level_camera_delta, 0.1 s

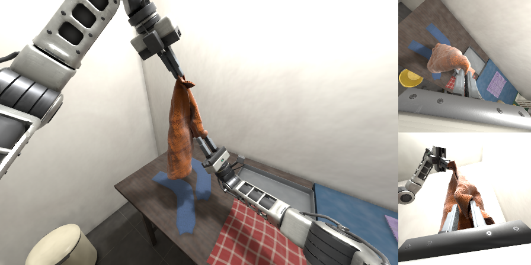R 13 256 434, -55 -75 38, 58 0 82, 27. L -63 29 429, 43 84 33, 90 -40 -16, 4. Base. Head 12 28. Camera 1384, 0 47 88, 100 0 0

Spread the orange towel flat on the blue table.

R500500500 L500500500500500500496 B500500500
